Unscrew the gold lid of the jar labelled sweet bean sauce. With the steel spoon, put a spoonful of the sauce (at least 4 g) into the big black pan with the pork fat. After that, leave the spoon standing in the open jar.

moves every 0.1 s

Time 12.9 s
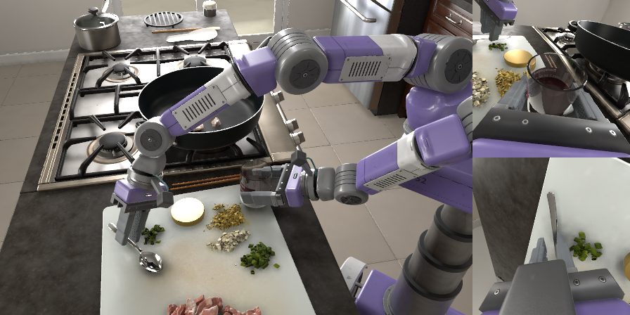C540 R442666381468587461559550563021e527585420 L506661418409529530531500595075e598586372

hold
hold
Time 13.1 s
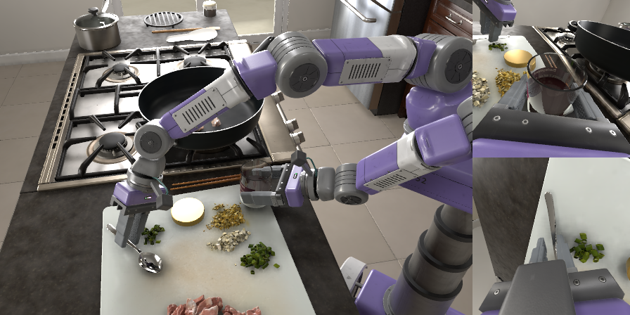C540 R442667380468587461559550563021e527586419 L506661418409529530531500595075e598586372

hold
R500499500500500500478
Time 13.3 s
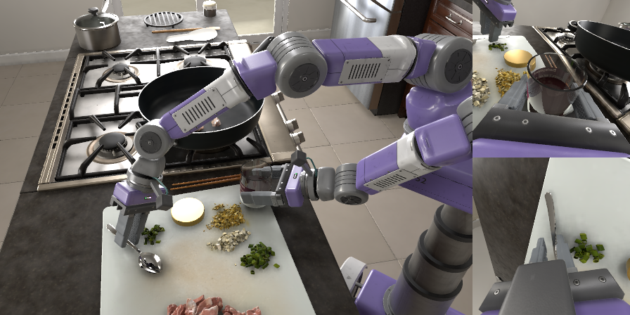C540 R442667380468587461559550563021e527586419 L506661418409529530531500595075e598586372

hold
R500500500
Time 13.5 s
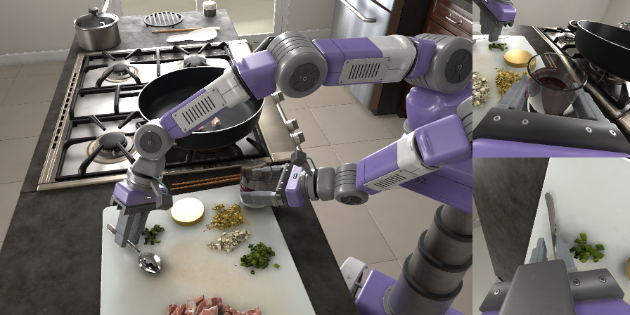C540 R442667380468587461559550563021e527586419 L506661418409529530531500595075e598586372

hold
hold
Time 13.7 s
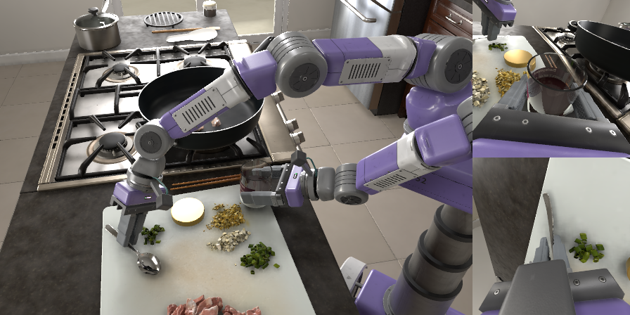C540 R442667380468587461559550563004e527586419 L506661418409529530531500595075e598586372

hold
R500500500
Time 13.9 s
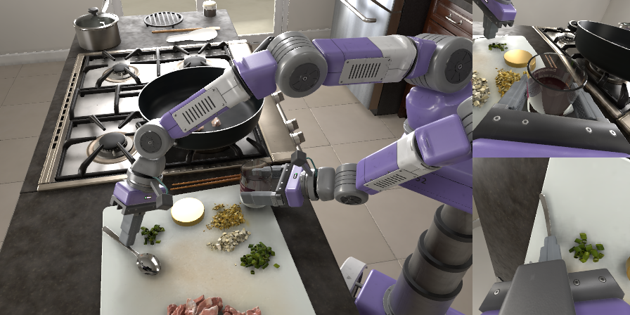C540 R442667381468587461559550563000e527586419 L506661418409529530531500595075e598586372

R500496500
R501490501
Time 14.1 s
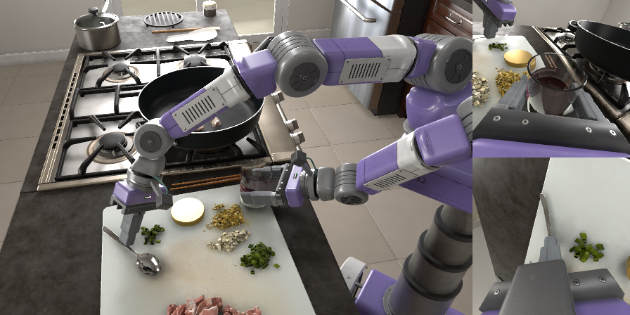C540 R442666381468587461559550563000e527585419 L506661418409529530531500595075e598586372

R502484502
R502479503
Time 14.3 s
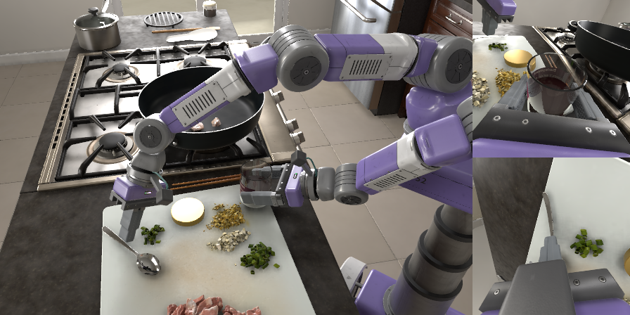C540 R443663381468587461559550563000e528582420 L506661418409529530531500595075e598586372

R502474504
R503475504
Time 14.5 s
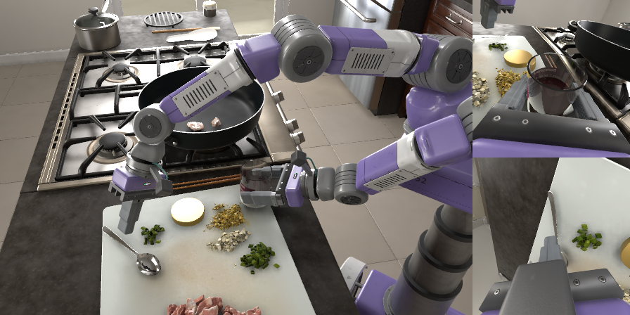C540 R443657382468587461559550563000e529577420 L506661418409529530531500595075e598586372

R503481502
R501489501
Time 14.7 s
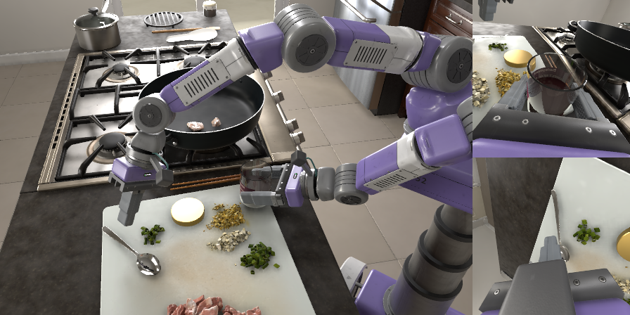C540 R444653382468587461559550563000e530573421 L506661418409529530531500595075e598586372

hold
R500499500
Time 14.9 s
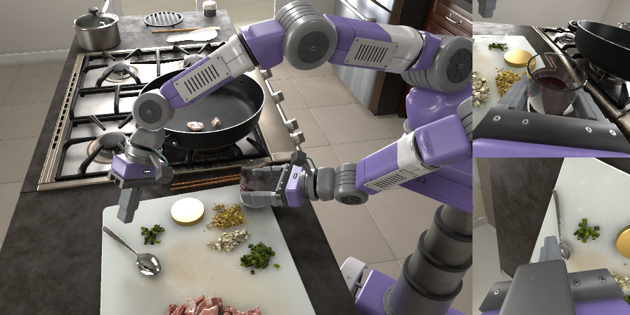C540 R444652382468587461559550563000e530573421 L506661418409529530531500595075e598586372

hold
R500500500
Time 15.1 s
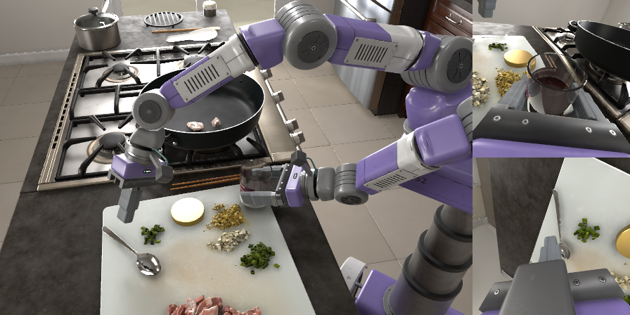C540 R444651382468587461559550563000e530572421 L506661418409529530531500595075e598586372

R500501500500500500521
R501503501
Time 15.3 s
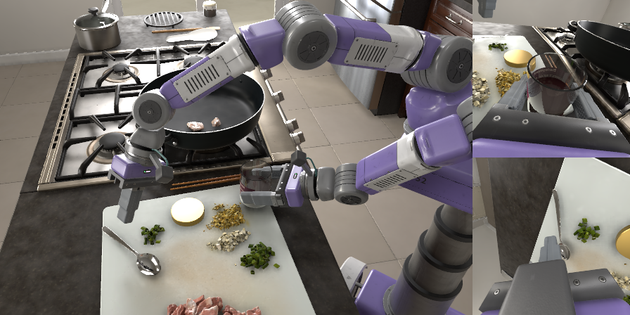C540 R444652382468587461559550563000e530572421 L506661418409529530531500595075e598586372

R502505502501499502500
R502508503502497503500
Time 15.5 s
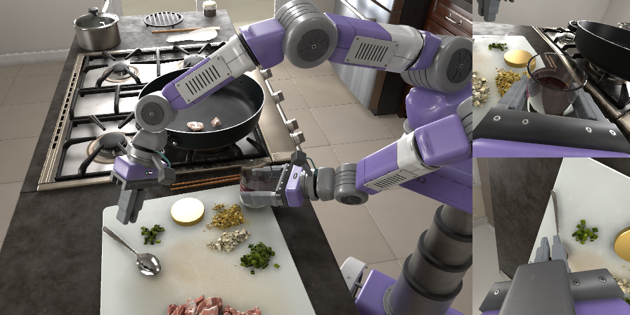C540 R444653383467586462557550565016e530572421 L506661418409529530531500595075e598586372

R502511502503497503500
R500514502502498503500
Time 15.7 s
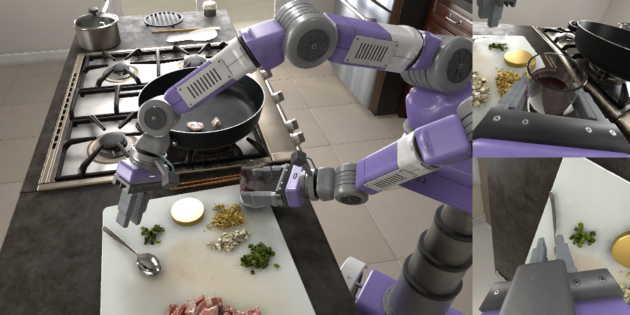C540 R445656383466586463555550567021e530572421 L506661418409529530531500595075e598586372

R498517498502498502500
R495519496
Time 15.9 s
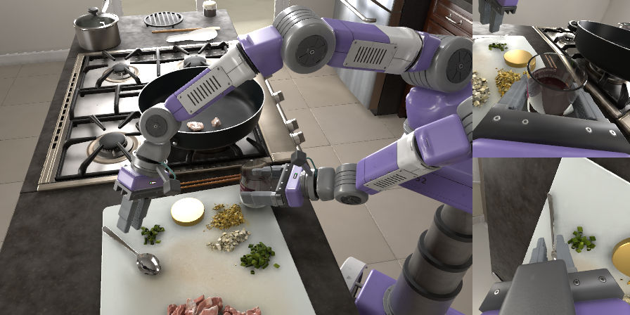C540 R444660383466587464553550568021e530574421 L506661418409529530531500595075e598586372

R494518494
R494515494
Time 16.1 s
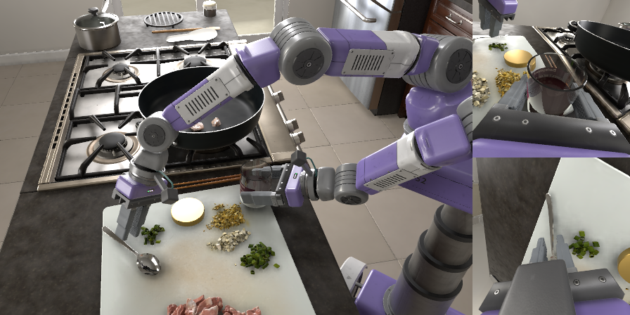C540 R443664382466587464553550569021e529579420 L506661418409529530531500595075e598586372

R495512494
R496511495
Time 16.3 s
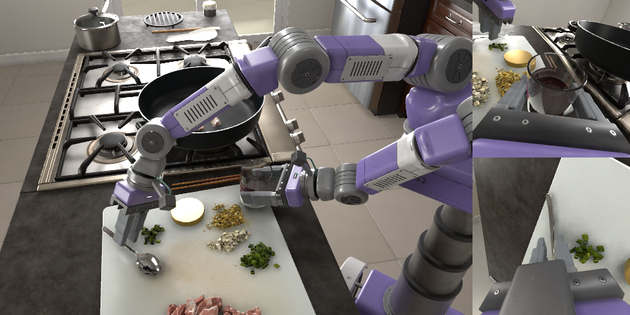C540 R442666380466587464553550569021e528584419 L506661418409529530531500595075e598586372

R497509497
R497506498
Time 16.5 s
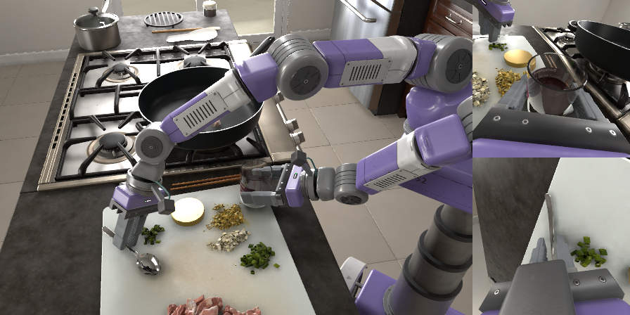C540 R441668380466587464553550569021e528587418 L506661418409529530531500595075e598586372

hold
R499503499
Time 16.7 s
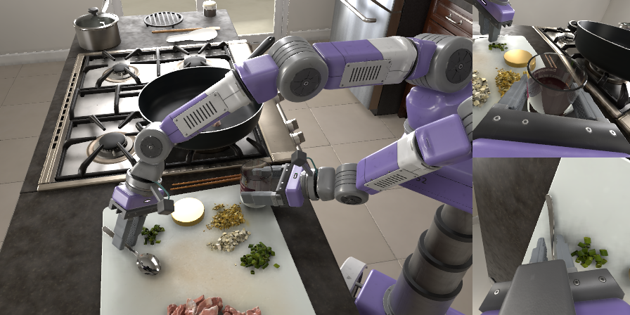C540 R441668380466587464553550568021e528588418 L506661418409529530531500595075e598586372

R499503499500500501479
hold
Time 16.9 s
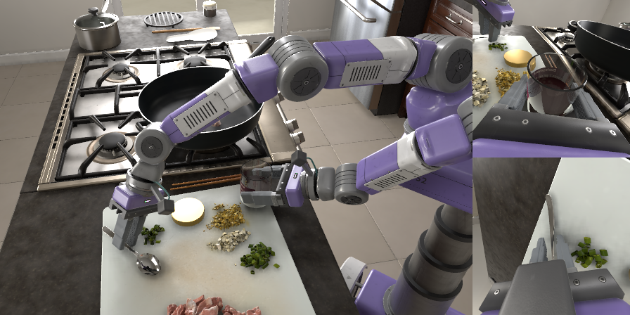C540 R441668380465587464553550569021e528587418 L506661418409529530531500595075e598586372

hold
hold
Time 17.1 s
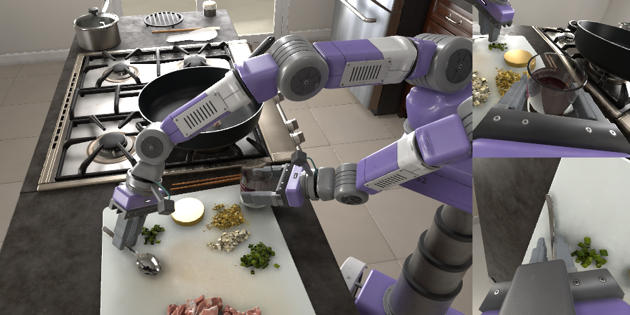C540 R441668380465587464553550569018e528587418 L506661418409529530531500595075e598586372

hold
R499502499
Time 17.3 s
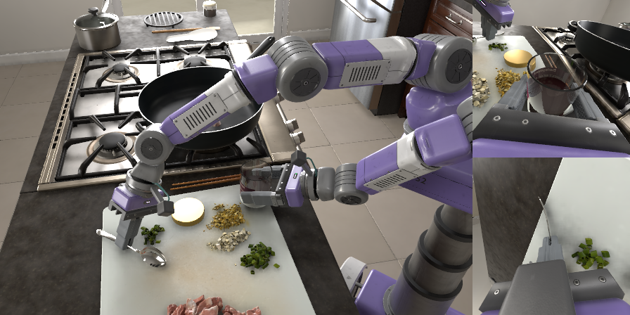C540 R441668379465586464553550568004e528587418 L506661418409529530531500595075e598586372

hold
hold
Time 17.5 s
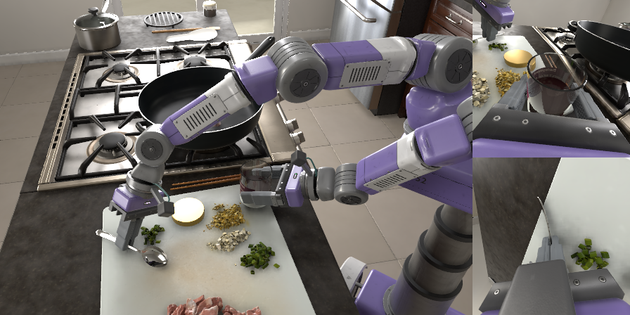C540 R441669379465586464553550568005e528588418 L506661418409529530531500595075e598586372

hold
hold
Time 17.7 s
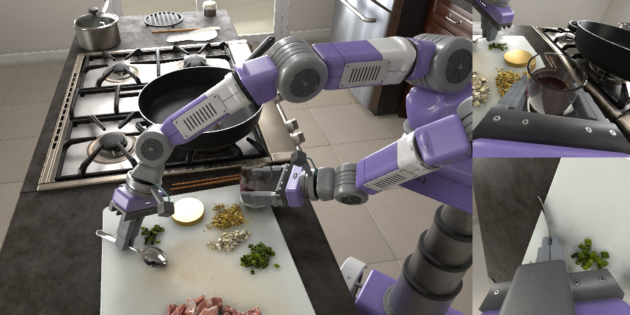C540 R441669379465586464553550568005e528588418 L506661418409529530531500595075e598586372

hold
hold
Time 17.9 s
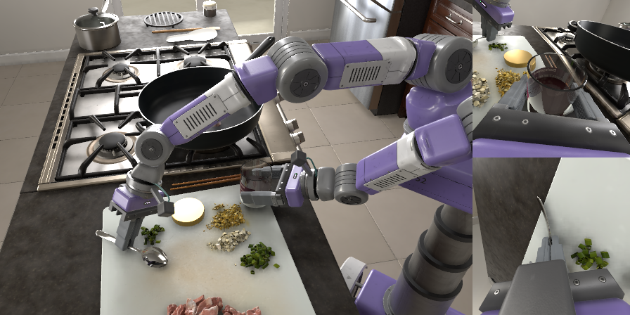C540 R441669379465586464553550568005e528588418 L506661418409529530531500595075e598586372

hold
hold
